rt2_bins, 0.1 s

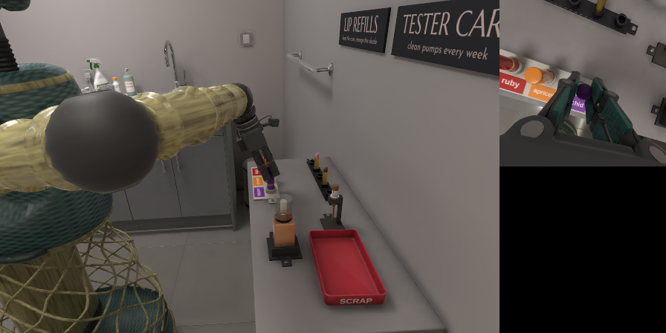R 699 65 80, 35 6 -94, 17 -98 0, 21. Camera 734 -711 473, -11 89 -44, 99 9 -5

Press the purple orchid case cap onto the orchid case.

0 128 128 128 127 128 128 173
